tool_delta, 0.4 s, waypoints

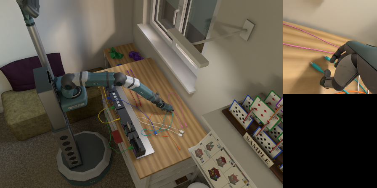R 279 1531 1160, 3 98 20, 98 1 -19, 13, tips 18 27 106, 17 67 107, 6 43 74. Base. Camera 2351, 3 75 66, 100 -4 0

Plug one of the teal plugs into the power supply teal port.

R513504545499507506501t500499500i500500500m500500500 B500500500
